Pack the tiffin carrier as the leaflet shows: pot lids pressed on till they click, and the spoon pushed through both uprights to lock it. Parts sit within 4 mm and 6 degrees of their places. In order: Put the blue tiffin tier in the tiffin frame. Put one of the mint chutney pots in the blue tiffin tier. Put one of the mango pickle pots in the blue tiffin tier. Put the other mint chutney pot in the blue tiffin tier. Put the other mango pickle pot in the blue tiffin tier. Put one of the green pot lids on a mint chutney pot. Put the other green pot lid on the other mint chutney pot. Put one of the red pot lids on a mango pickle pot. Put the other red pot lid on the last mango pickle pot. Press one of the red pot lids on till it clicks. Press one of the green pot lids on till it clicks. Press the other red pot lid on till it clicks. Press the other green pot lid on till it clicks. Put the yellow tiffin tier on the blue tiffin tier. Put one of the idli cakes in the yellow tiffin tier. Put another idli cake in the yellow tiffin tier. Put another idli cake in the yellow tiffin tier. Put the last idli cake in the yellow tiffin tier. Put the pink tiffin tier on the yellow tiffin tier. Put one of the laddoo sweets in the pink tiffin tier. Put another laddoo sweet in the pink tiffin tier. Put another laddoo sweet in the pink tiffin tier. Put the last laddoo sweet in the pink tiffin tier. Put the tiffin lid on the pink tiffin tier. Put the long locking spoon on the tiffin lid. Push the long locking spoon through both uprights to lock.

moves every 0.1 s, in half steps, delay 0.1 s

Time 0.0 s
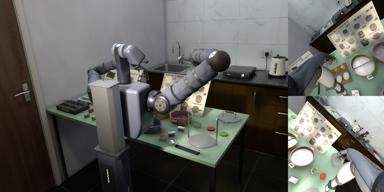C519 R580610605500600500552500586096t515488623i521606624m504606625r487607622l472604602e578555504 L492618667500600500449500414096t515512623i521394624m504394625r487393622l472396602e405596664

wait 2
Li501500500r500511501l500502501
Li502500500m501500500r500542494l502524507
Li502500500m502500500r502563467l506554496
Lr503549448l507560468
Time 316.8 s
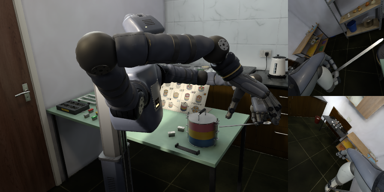C519 R571575404500600500596500471096t515488623i521606624m504606625r487607622l472604602e472520381 L629640511498600501507499600000t518465607i519446609m506455565r490458558l479459553e580598591

L508524521500536500500
L506524520500536500500
L508524521500538500500
L508524521500538500500e515496472
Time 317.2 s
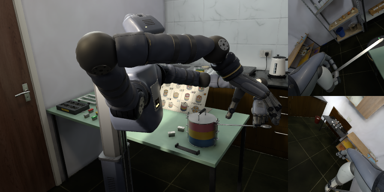C519 R571575404500600500596500471096t515488623i521606624m504606625r487607622l472604602e472520381 L630645515499600501534500594000t518465607i519446609m506455565r490458558l479459553e582600587

L508524521502536501500
L507522519502532501500
L505518513500526500500
L502512510500518500500
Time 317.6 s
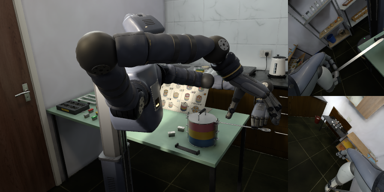C519 R571575404500600500596500471096t515488623i521606624m504606625r487607622l472604602e472520381 L632650520498600501556500583000t518465607i519446609m506455565r490458558l479459553e585600580

L502506505
L501502503501502498500
hold
hold
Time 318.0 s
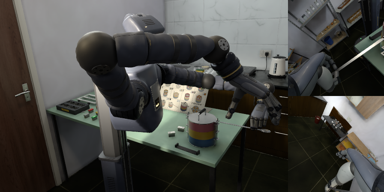C519 R571575404500600500596500471096t515488623i521606624m504606625r487607622l472604602e472520381 L632652521499600502561499579000t518465607i519446609m506455565r490458558l479459553e585600578

hold
hold
hold
L497500501502504501500
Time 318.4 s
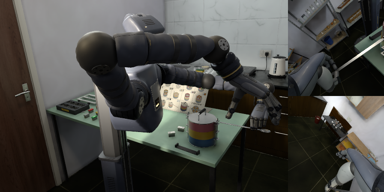C519 R571575404500600500596500471096t515488623i521606624m504606625r487607622l472604602e472520381 L632652521499600502561499579000t518465607i519446609m506455565r490458558l479459553e585600578

L496500503503506499500
L497498501503506499500
L495498502503504499500
L494498504
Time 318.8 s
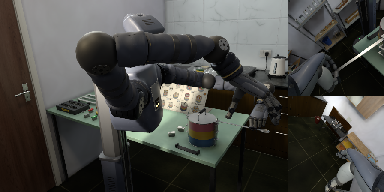C519 R571575404500600500596500471096t515488623i521606624m504606625r487607622l472604602e472520381 L632652521499600503564498577000t518465607i519446609m506455565r490458558l479459553e586600578

L493500506503502499500
L494500504
L496500503
hold
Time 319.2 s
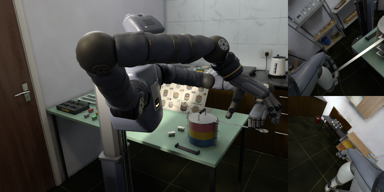C519 R571575404500600500596500471096t515488623i521606624m504606625r487607622l472604602e472520381 L630652522500600505565496576000t518465607i519446609m506455565r490458558l479459553e585600579

hold
hold
L497500501496500503500
L496502503
L497502501497500501500
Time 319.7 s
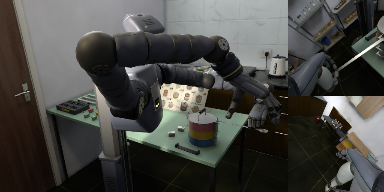C519 R571575404500600500596500471096t515488623i521606624m504606625r487607622l472604602e472520381 L630652522499600504565498576000t518465607i519446609m506455565r490458558l479459553e585600579

hold
hold
hold
hold
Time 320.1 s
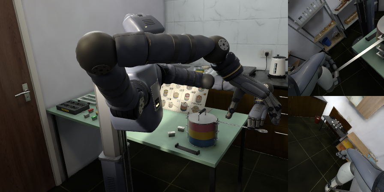C519 R571575404500600500596500471096t515488623i521606624m504606625r487607622l472604602e472520381 L630652522499600503565499576000t518465607i519446609m506455565r490458558l479459553e585600580

L502498501
L503496499500502500500
hold
Lt499497499i501505497
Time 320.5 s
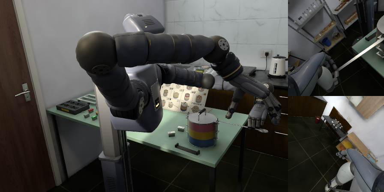C519 R571575404500600500596500471096t515488623i521606624m504606625r487607622l472604602e472520381 L630652522499600503566499575000t518465607i519446609m506455565r490458558l479459553e585600579

L500500500
hold
Lt501496497i501504497
hold
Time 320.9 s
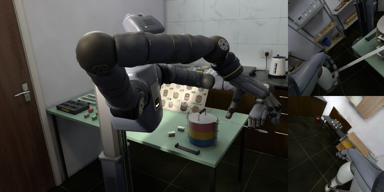C519 R571575404500600500596500471096t515488623i521606624m504606625r487607622l472604602e472520381 L630652522499600503566499575000t517466608i519447608m506455565r490458558l479459553e585600579

hold
hold
L504500497500490500500i500502499
L508500493500482500500
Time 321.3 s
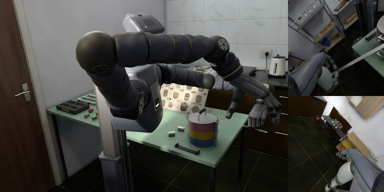C519 R571575404500600500596500471096t515488623i521606624m504606625r487607622l472604602e472520381 L631652522499600503565499576000t518466607i519447607m506455565r490458558l479459553e585600579

L508500493500482500500
L507500494498484499500
hold
L501500498500496500500
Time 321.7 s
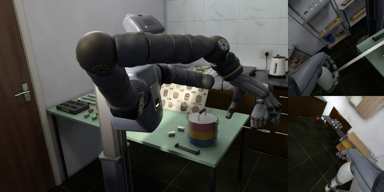C519 R571575404500600500596500471096t515488623i521606624m504606625r487607622l472604602e472520381 L632652520498600502555499584000t518466607i519446608m506455565r490458558l479459553e585601580

hold
hold
L500498500
hold
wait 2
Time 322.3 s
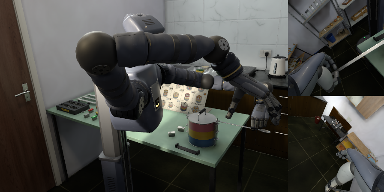C519 R571575404500600500596500471096t515488623i521606624m504606625r487607622l472604602e472520381 L632652520498600502554499584000t518466607i519446608m506455565r490458558l479459553e584601580

L499500502501502498500
L497500501502504496500
L497500501502506496500
L497500501502506496500
L497500501504504497500
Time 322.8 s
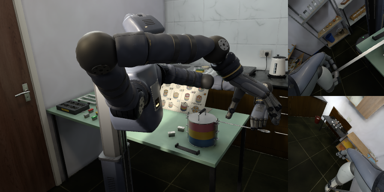C519 R571575404500600500596500471096t515488623i521606624m504606625r487607622l472604602e472520381 L632652520500600503556497583000t518466607i519446608m506455565r490458558l479459553e584601580

L497500501504504497500
L497500501502506496500
L496500503502506496500
L494500504502504496500
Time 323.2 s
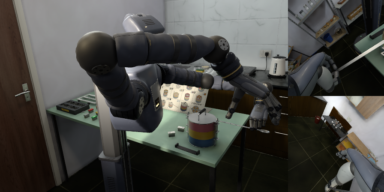C519 R571575404500600500596500471096t515488623i521606624m504606625r487607622l472604602e472520381 L632652521503600505559494580000t518466607i519446608m506455565r490458558l479459553e584600581

L493500506
L493500506
hold
hold
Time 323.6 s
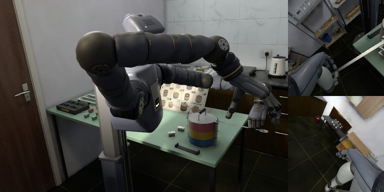C519 R571575404500600500596500471096t515488623i521606624m504606625r487607622l472604602e472520381 L630652522505600506561493579000t518466607i519446608m506455565r490458558l479459553e584600582

hold
hold
L496498503
L493496506
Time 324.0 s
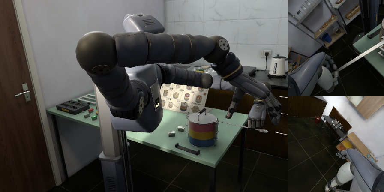C519 R571575404500600500596500471096t515488623i521606624m504606625r487607622l472604602e472520381 L630652522505600506561493579000t518466607i519446608m506455565r490458558l479459553e584601582

L493498506
L493500506
L496500505
hold
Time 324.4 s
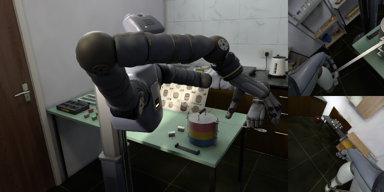C519 R571575404500600500596500471096t515488623i521606624m504606625r487607622l472604602e472520381 L629652523505600506561493579000t518466607i519446608m506455565r490458558l479459553e583601584

hold
hold
hold
L477500516
L455500534e472494555
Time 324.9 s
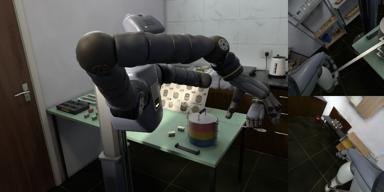C519 R571575404500600500596500471096t515488623i521606624m504606625r487607622l472604602e472520381 L629652523504600506561493579000t518466607i519446608m506455565r490458558l479459553e583601584

L442498548e463490569
L435498554e456490572
L433500553e452486570
L435502549501500503500
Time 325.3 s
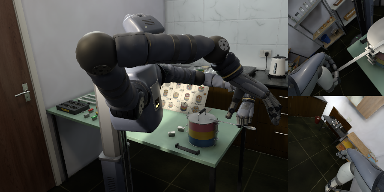C519 R571575404500600500596500471096t515488623i521606624m504606625r487607622l472604602e472520381 L616652534505600506561492579000t518466607i519446608m506455565r490458558l479459553e572598602

L444504545504500506500
L454504538508500511500
L465504528511500514500t500495498
L475504519511500514500
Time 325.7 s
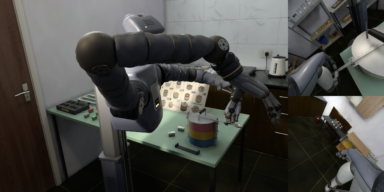C519 R571575404500600500596500471096t515488623i521606624m504606625r487607622l472604602e472520381 L605652542501600509561492579000t518466607i519446608m506455565r490458558l479459553e567596609

L483504512511500514500
L489504508511500514500
L492502507509500513500
L493502506508500511500
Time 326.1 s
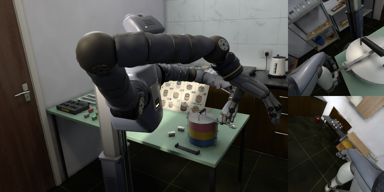C519 R571575404500600500596500471096t515488623i521606624m504606625r487607622l472604602e472520381 L601653545491598517562492578000t517465607i519446608m506455565r490458558l479459553e567596608

L495502502507500508500
L497500501506500507500
L499500502505500504500
hold
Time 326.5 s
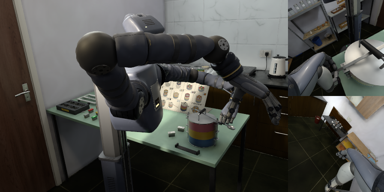C519 R571575404500600500596500471096t515488623i521606624m504606625r487607622l472604602e472520381 L599654546484596522562492578000t517465607i519446608m506455565r490458558l479459553e569597606

hold
hold
Lt500498498i500502499
Lt500501500i500501500
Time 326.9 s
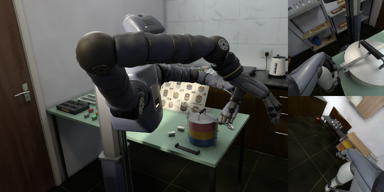C519 R571575404500600500596500471096t515488623i521606624m504606625r487607622l472604602e472520381 L599654547484596523562492578000t517465607i519446608m506455565r490458558l479459553e569597606

Lt500502500i500498500
Lt500503500i500497500
Lt500506502i499491500m500500502r500500502l500500502
Lt500503500m500501505r500501504l500501504
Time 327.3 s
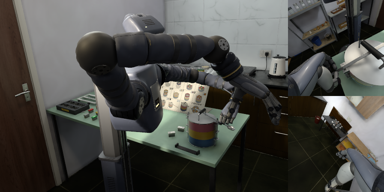C519 R571575404500600500596500471096t515488623i521606624m504606625r487607622l472604602e472520381 L599654547484596523562492578003t517467607i519444608m506455565r490458558l479459553e569597606

Lm500500506
Lm500500505r500500503l500500503
L500488500m500500504r500500503l500500502
L500468500
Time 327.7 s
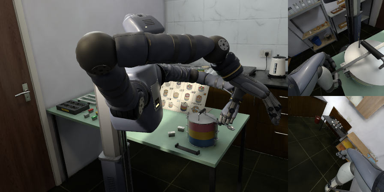C519 R571575404500600500596500471096t515488623i521606624m504606625r487607622l472604602e472520381 L599654547484596523562492578009t517470607i518437608m507456572r490459562l478460557e569597606

L493444506i500499500r500500502l500500501
L482426514497500501500r500500502
L464432530496500500500
L445454547492500498500r500501501l501501501
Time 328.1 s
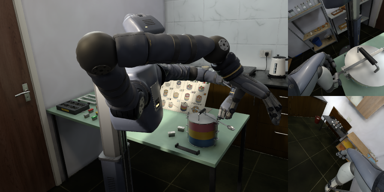C519 R571575404500600500596500471096t515488623i521606624m504606625r487607622l472604602e472520381 L598643548484596522562493578009t517470607i518436608m507456574r490459565l478460558e568594608

L430478560492500498500
L424492564492500498500
L426498560489500499500
L429500557489502499500
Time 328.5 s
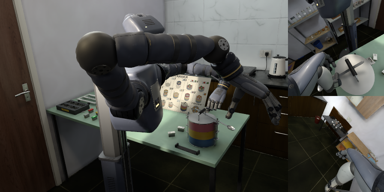C519 R571575404500600500596500471096t515488623i521606624m504606625r487607622l472604602e472520381 L584637559486598517562496578010t517470607i518436608m507456574r490460566l479461559e553584622

L440502547494502499500
L457502535496500500500
L475500521
L489500508
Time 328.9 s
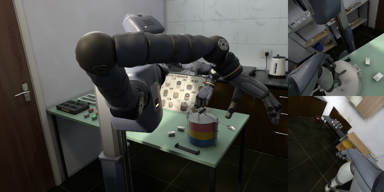C519 R571575404500600500596500471096t515488623i521606624m504606625r487607622l472604602e472520381 L571637569487599511563499578010t517470607i518436608m507456574r490460566l479461559e538572629

hold
L502500501500500500500
hold
hold
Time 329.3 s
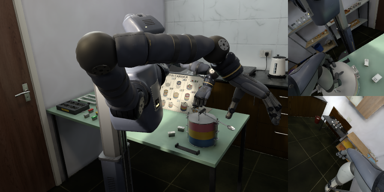C519 R571575404500600500596500471096t515488623i521606624m504606625r487607622l472604602e472520381 L570637571487599511563500578010t517470607i518436608m507456574r490460566l479461559e536571630

hold
hold
L503514504500504500500
L506526507500508500500
L504528506
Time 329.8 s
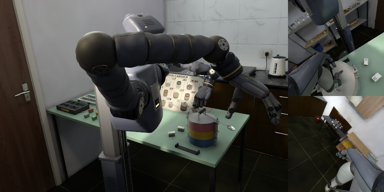C519 R571575404500600500596500471096t515488623i521606624m504606625r487607622l472604602e472520381 L570639571487599511564500577010t517470607i518436608m507456574r490460566l479461559e536571629

L501524503
L499516502
hold
hold
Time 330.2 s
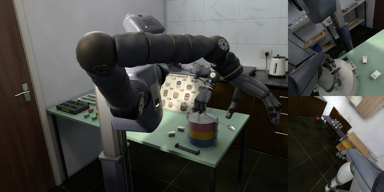C519 R571575404500600500596500471096t515488623i521606624m504606625r487607622l472604602e472520381 L571643572487599511565500576010t517470607i518436608m507456574r490460566l479461559e538573629

Lt500496500i500505500
Lt500495500
Li500506500
Li501506500
Li501506500
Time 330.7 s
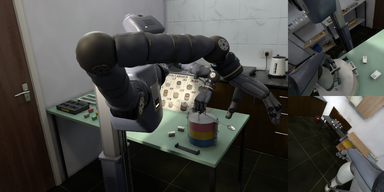C519 R571575404500600500596500471096t515488623i521606624m504606625r487607622l472604602e472520381 L571643572487599511565500576003t517466607i518441608m507456574r490460566l479461559e538573629

Lt501498499i501506499
Lt501501499i500501499
Lt501498498i501503498m500500499r500500498l500500499
Lt500497498m500500497r500500497l500500497
Li500504498r500500497
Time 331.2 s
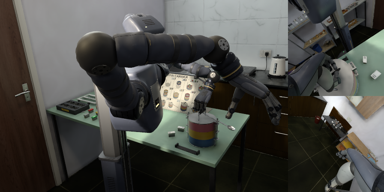C519 R571575404500600500596500471096t515488623i521606624m504606625r487607622l472604602e472520381 L571643572487599511565500576000t518466606i519446608m507456574r490460566l479461559e538573629

Lt500496499i500504498m500500497r500500497l501500497
Lm500500497r500500497
Lm500500497r500500497l500499498
L497498501m500500497l500499498
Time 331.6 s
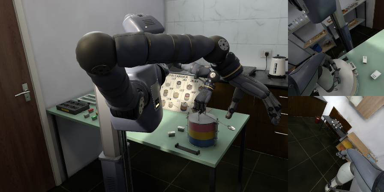C519 R571575404500600500596500471096t515488623i521606624m504606625r487607622l472604602e472520381 L571643572487599511565500576000t518466607i519446608m507456570r491460562l479461555e538573629

L484496506497494501500
L469496510496490500500m500500497r499499499l500499499
L467504513492494494500
L476512513490498489500e464472505
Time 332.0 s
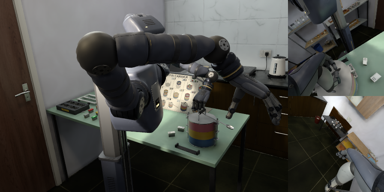C519 R571575404500600500596500471096t515488623i521606624m504606625r487607622l472604602e472520381 L568643573487599509562501578000t518466607i519446608m507456566r490460559l479460553e534569630

L486518511488500488500r500499499e469480505
L492522507488500488500
L495524506489500486500
L496522505491500487500
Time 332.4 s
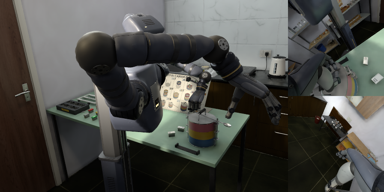C519 R571575404500600500596500471096t515488623i521606624m504606625r487607622l472604602e472520381 L564646575495600501562502578000t518466607i519446608m507456565r490459559l478459553e528564631

L495516502492500489500
L496514503493500490500
L497512501494500493500
L497510501495500496500
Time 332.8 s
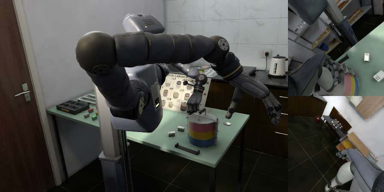C519 R571575404500600500596500471096t515488623i521606624m504606625r487607622l472604602e472520381 L564650575504600495562502578000t518466607i519446608m507456565r490459558l478459553e525562631

L496506505497500496500
L492502507
L489498508
L488498508t500497498i500503499
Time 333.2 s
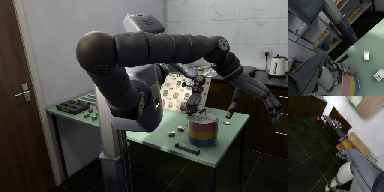C519 R571575404500600500596500471096t515488623i521606624m504606625r487607622l472604602e472520381 L563652576506600493562502578000t518466607i519446608m507456565r490459558l478459553e523560631

L493500506t500499499i500501499
Lt500501500i500499500
Lt500503500i500498499
Lt500504500i499496500
